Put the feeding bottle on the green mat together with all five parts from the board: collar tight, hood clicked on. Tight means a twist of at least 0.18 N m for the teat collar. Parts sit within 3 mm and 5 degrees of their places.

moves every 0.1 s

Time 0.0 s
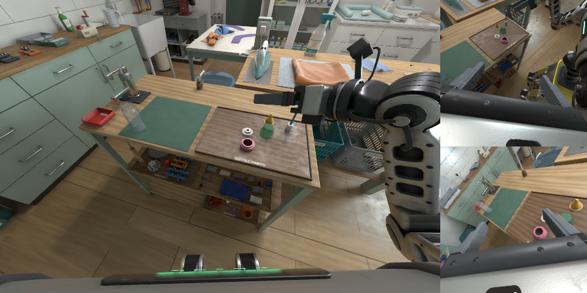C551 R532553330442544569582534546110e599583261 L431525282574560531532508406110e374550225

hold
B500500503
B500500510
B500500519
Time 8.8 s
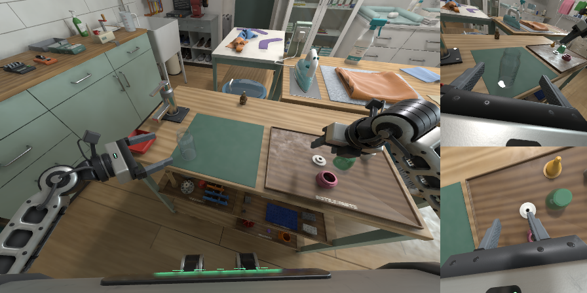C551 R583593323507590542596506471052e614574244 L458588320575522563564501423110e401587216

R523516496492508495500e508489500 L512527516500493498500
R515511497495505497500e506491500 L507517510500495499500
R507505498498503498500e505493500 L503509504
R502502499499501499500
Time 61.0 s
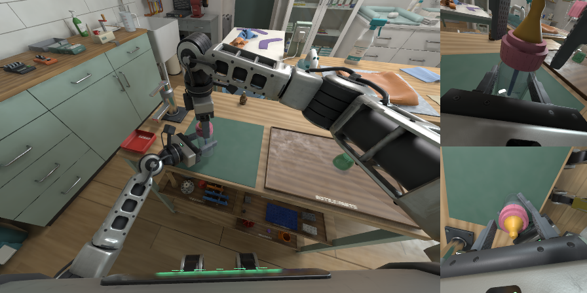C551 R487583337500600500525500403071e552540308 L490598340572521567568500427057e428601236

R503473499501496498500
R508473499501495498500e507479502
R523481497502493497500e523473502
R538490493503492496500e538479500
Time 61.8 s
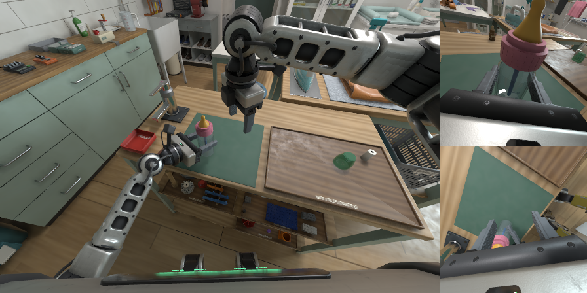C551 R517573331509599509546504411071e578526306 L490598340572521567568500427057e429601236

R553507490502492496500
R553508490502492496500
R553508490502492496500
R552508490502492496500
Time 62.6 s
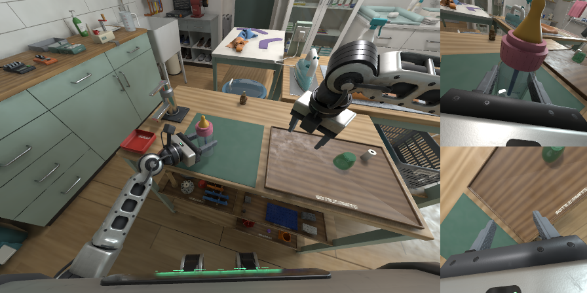C551 R564580322516597520567504426074e616529278 L490598340572521567568500427057e429601236

R551510491503492496500e528498452
R551510491503492496500
R550510492502492496500
R550511492502492496500
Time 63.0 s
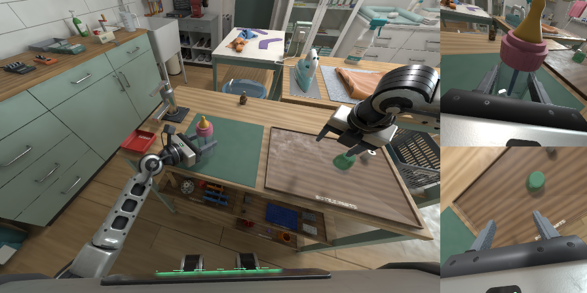C551 R586585318518595525576502435074e627529257 L490598340572521567568500427057e428601236

R549512492503493496500
R546512493503493497500
R536514497502493497500
R525516501501494497500
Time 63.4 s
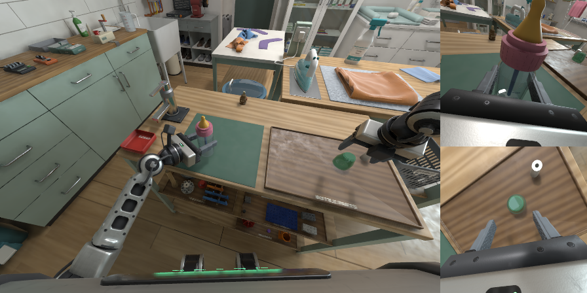C551 R604591316520593531583501444074e630529239 L490598340572521567568500427057e428601236

R514516504501496498500
R507515505501498499500
R502510504501499499500
hold
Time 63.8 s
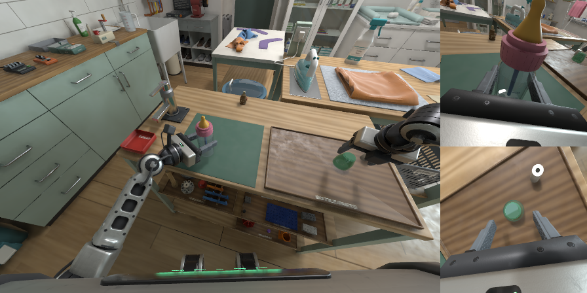C551 R607597318520592533585500447074e630529239 L490598340572521567568500427057e428601236

hold
hold
R502507503
R504515506
R504520507
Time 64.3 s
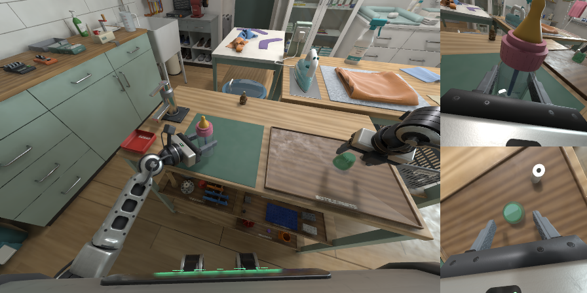C551 R608600319521592533585500447074e630529240 L490598340572521567568500427057e429601236

R504521508
R504521508
R503519506
R502514503
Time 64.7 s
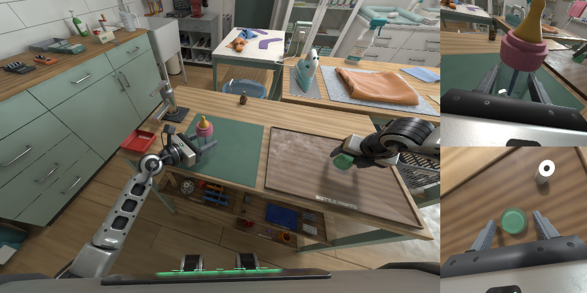C551 R610609322521592533585500447074e629531245 L490598340572521567568500427057e429601236

R501509501
R500505500
hold
R500501500
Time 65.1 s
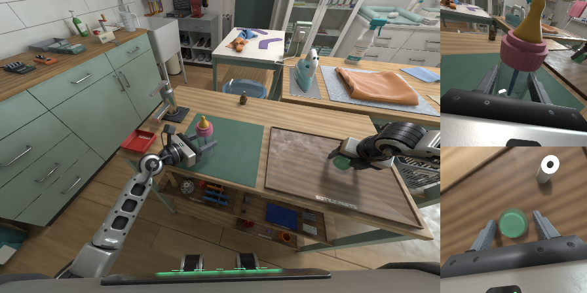C551 R610612323521592533585500447074e629532246 L490598340572521567568500427057e429601236

R500501500500500500460
R500500500500500500460
R499500500500500500460
R500500500500500500460
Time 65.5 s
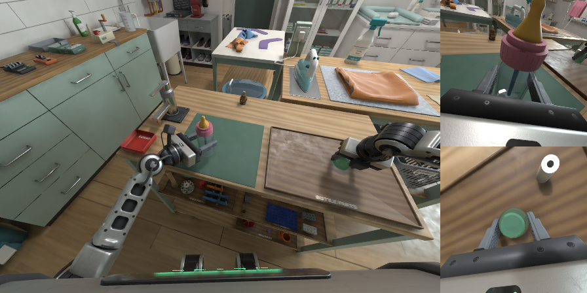C551 R610612323521592533585500447052e629532246 L490598340572521567568500427057e429601236

R500500500500500500490
R500500501500500500490
R500500501500500500490
R500500500
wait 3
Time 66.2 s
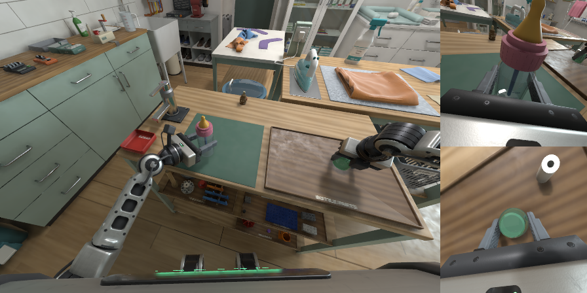C551 R610612323521592533585500447052e629532246 L490598340572521567568500427057e429601236

R500490500500499500500
R499479500500497500500
R498473501500496500500
R494471502500495500500
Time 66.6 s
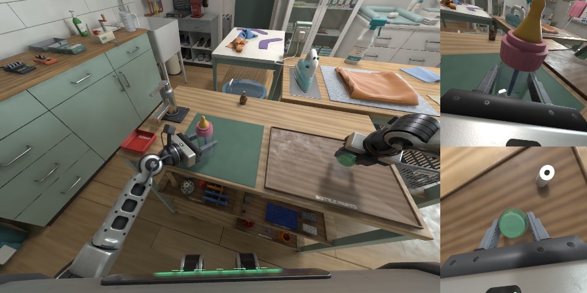C551 R610604323519592534587500450052e630530243 L490598340572521567568500427057e429601236

R481473503500493500500
R467476505500491500500
R458479506500490500500
R454481506499491500500
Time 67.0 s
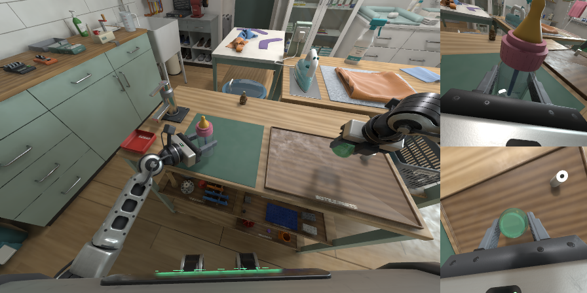C551 R597593324515592536592500462052e629530246 L490598340572521567568500427057e429601236

R452483506499491500500e494500531
R451484507500491500500e492498534
R451485507500491500500e490498536
R451486506500491500500e487498537
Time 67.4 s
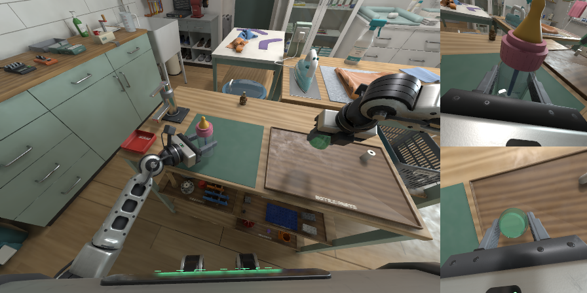C551 R575586327510592537597500475052e625530261 L490599340572521567568500427057e428601236

R451486506500491501500
R451486507500491501500
R451487507500491500500
R451488506500491500500
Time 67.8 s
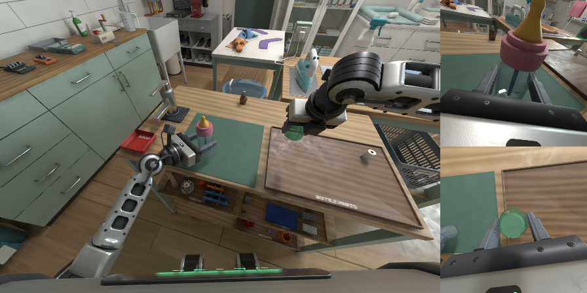C551 R553579330505592538599500488052e616529278 L490598340572521567568500427057e429601236

R451487507500491500500
R451487507500491500500e467492534
R451487506500491501500e467492530
R451488506500491501500e465491527
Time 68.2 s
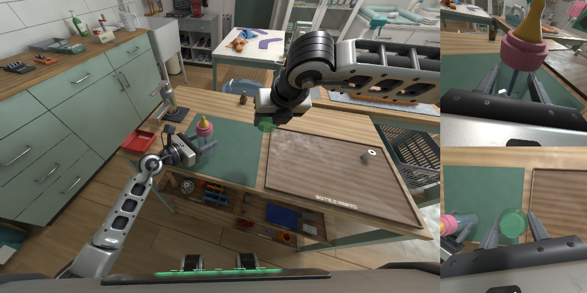C551 R531574332499592539600500502052e602526294 L491598340572520567568500427057e429601236

R451488506500491500500e463492525
R451488506500491500500
R450488506500491501500
R450489506500490501500
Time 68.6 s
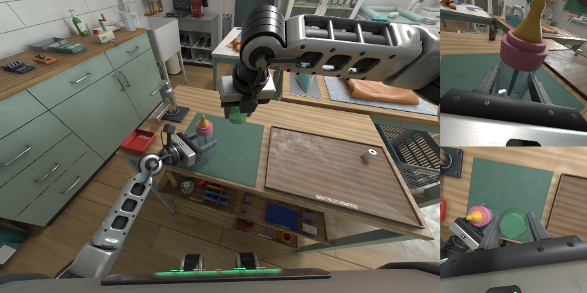C551 R509568335494592538599500516052e584522304 L490598340572520567568500427057e429601236

R452489506501490500500
R455490506501491500500
R464495505500493501500
R475502503500495501500
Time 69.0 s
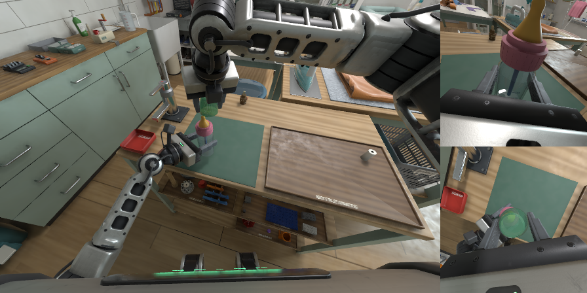C551 R490564337489592537596500529052e567520308 L491598340572520567568500427057e429601236

R487514501501496500500
R496524501
R500524500500499501500
R501519500
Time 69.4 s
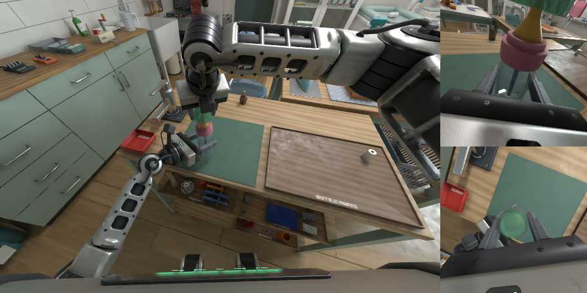C551 R486572337487592537595500533052e565525309 L490598340572521567568500427057e429601236

R501510500
R500503500
hold
hold
R500504501500500499500
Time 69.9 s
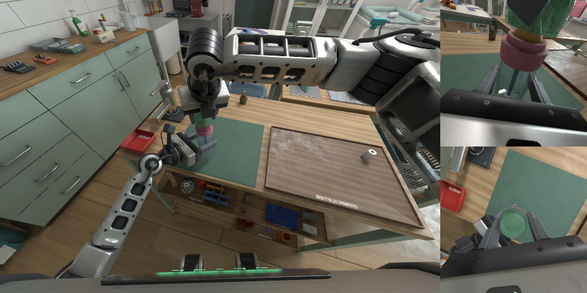C551 R486575337487592537595501533052e565526309 L490598340572521567568500427057e429601236

R500507501
R500508501500500499500
R500508500
R499509500
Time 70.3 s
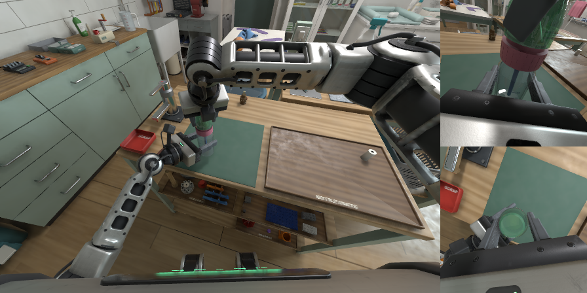C551 R487578338488592537595499533052e565528309 L490598340572521567568500427057e429601236

R499508500
R500506500
R501505500
R500502500
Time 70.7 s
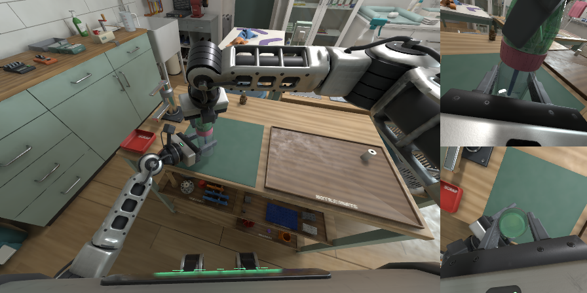C551 R486579338488592537594500533052e565528309 L490598340572520567568500427057e429601236

R500499500
R500498500
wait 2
R500499500
R500501500499500500517 L500501500500500501533
hold
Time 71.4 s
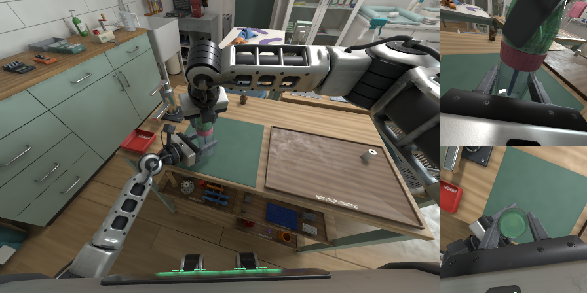C551 R486579338488592536595500533054e565528309 L491598340572521567568500427058e429601236

L500500500
hold
R500498500 L499499499
R500489500 L493497494
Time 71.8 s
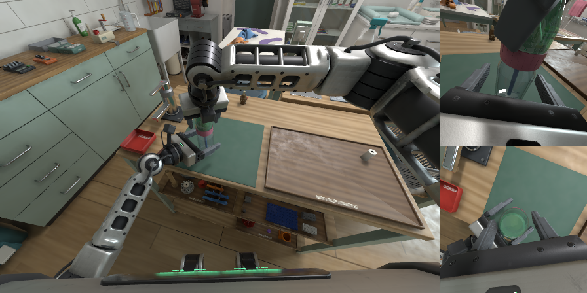C551 R486579338488593536595500533069e565528309 L490598340572521567568500427090e428601236

R501477499 L485494487
R502465495 L477490479
R503456491 L472488473
R503453489 L470487472
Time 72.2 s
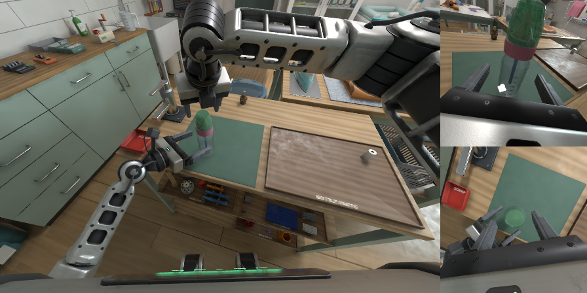C551 R487564335488592536594500533069e565521308 L481594331571521567568500427090e420599227

R504455488e502472496 L472488474
R503466491e500479497 L479491480
R502478494e499487498 L487494487
R501490498 L494498495
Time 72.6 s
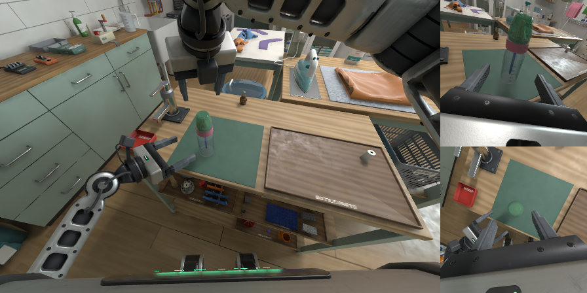C551 R488549331488592536594500533069e566513307 L471591322571521567568500427090e412594218

L498499499
R500500500
hold
hold
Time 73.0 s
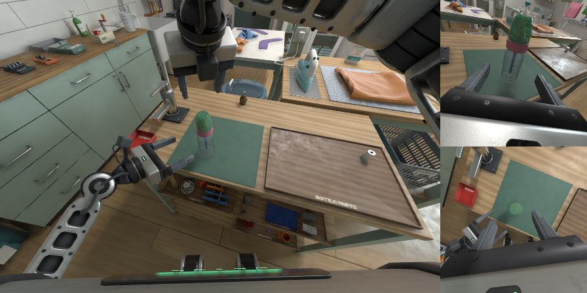C551 R488549331488593536595500533069e566512307 L471590322572521567568500427090e411593217

hold
hold
hold
hold
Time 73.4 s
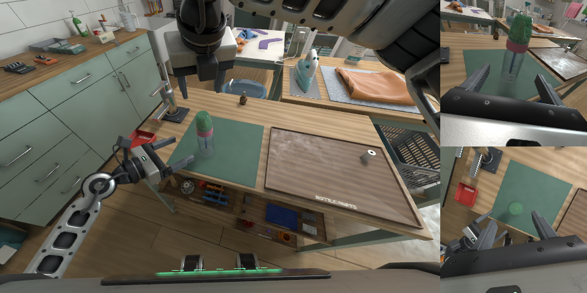C551 R488549331488593536595500533069e566512307 L471590322572521567568500427090e411593217

done
